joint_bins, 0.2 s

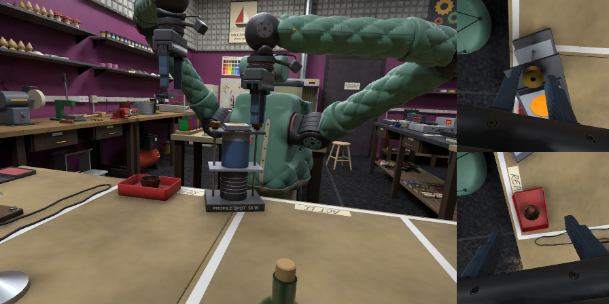R joints 146 21 -126 95 -39 80 125, 705 -21 311, 0 1 -100, 95 31 0, 80. L joints 134 48 -110 116 122 -90 157, 620 189 231, -1 0 -100, 100 6 -1, 33. Torso joints 460. Base. Camera 1277 449 280, -87 -45 -19, -47 88 4

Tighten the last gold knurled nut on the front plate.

128 128 128 128 128 128 128 186 125 129 132 129 125 126 95 50 128 128 128 128
